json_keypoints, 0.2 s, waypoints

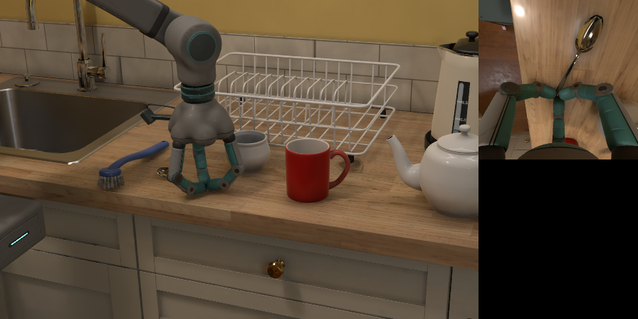R 423 344 909, 1 3 -100, 43 90 3, 7, tips 0 -15 161, 10 7 160, -11 8 159. Camera 1008 -841 1505, -37 85 -38, 92 39 -3
{"arm": {"points": [421.5, 340.7, 1029.1, 417.4, 332.1, 908.7, 429.2, 356.8, 909.7], "thumb": [0.0, -15.2, 160.7], "index": [10.2, 6.7, 159.7], "middle": [-10.8, 7.5, 159.2]}}

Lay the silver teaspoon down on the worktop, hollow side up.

{"arm": {"points": [421.6, 340.7, 1029.2, 413.5, 323.9, 908.5, 433.2, 364.9, 910.0], "thumb": [0.0, -26.1, 161.7], "index": [20.2, 12.7, 160.7], "middle": [-20.8, 12.5, 160.2]}}
